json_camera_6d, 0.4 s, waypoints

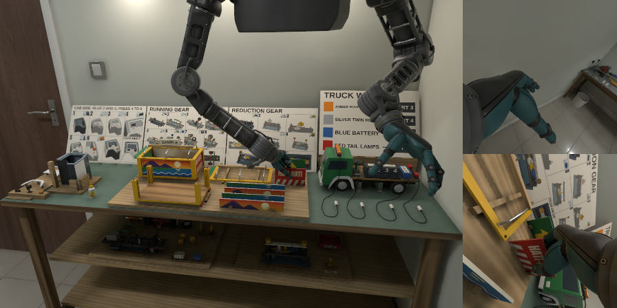R 235 80 1375, 65 72 24, 12 -42 90, 20, tips 15 29 125, 24 64 125, 6 64 125, -10 41 66. L 364 52 716, -43 85 -30, -85 -27 44, 96, tips 15 12 123, 21 -106 124, 4 -106 125, -13 -107 122. Base. Camera 642, -3 -93 -36
{"right": {"position": [0.235, 0.080, 1.375], "rotation": [-0.753, 0.552, 0.358, 0.124, -0.416, 0.901], "gripper": 0.020, "thumb": [0.015, 0.029, 0.125], "index": [0.024, 0.064, 0.125], "middle": [0.006, 0.064, 0.125], "ring": [-0.010, 0.041, 0.066]}, "left": {"position": [0.364, 0.052, 0.716], "rotation": [-0.296, -0.450, -0.843, -0.854, -0.270, 0.444], "gripper": 0.096, "thumb": [0.015, 0.012, 0.123], "index": [0.021, -0.106, 0.124], "middle": [0.004, -0.106, 0.125], "ring": [-0.013, -0.107, 0.122]}, "base": [0.000, 0.000, 0.000]}

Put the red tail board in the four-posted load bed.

{"right": {"position": [0.235, 0.080, 1.375], "rotation": [-0.754, 0.551, 0.358, 0.124, -0.415, 0.901], "gripper": 0.008, "thumb": [0.015, 0.037, 0.125], "index": [0.024, 0.059, 0.126], "middle": [0.006, 0.058, 0.125], "ring": [-0.010, 0.040, 0.066]}, "left": {"position": [0.364, 0.052, 0.716], "rotation": [-0.296, -0.450, -0.843, -0.854, -0.271, 0.444], "gripper": 0.096, "thumb": [0.015, 0.012, 0.123], "index": [0.021, -0.106, 0.124], "middle": [0.004, -0.106, 0.125], "ring": [-0.013, -0.107, 0.122]}, "base": [0.000, 0.000, 0.000]}
